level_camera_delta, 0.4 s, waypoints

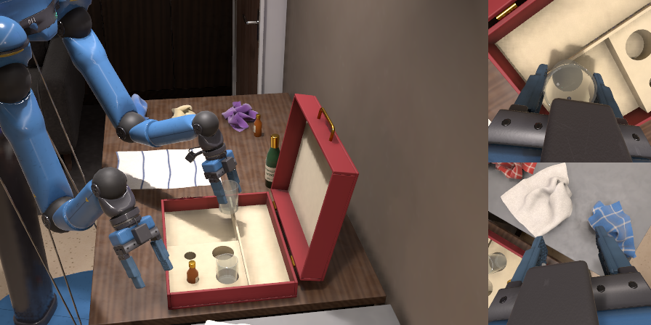R -190 946 1037, 43 81 -40, -68 0 -73, 70. L -29 1040 1485, 30 93 -20, -57 1 -82, 61. Base. Camera 1172, 1 53 85, 100 -1 0

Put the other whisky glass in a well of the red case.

R500500500 L495501409499515500495 B500500500
